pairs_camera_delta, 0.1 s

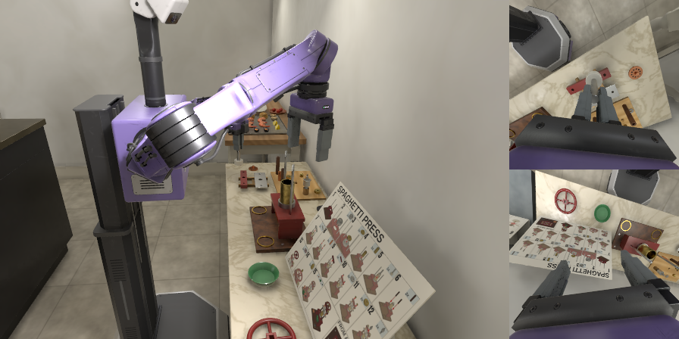R 123 -50 746, -1 91 41, -51 -36 78, 94. L -73 -103 1444, -1 91 42, 57 -34 75, 15. Base. Camera 673, 1 -91 -41

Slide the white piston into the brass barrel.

R: position x=+0 y=+0 z=+0 rotation rx=+0.1 ry=+0.0 rz=+0.0 | L: position x=+16 y=+5 z=-70 rotation rx=-0.4 ry=+0.0 rz=-0.1 grip=-15
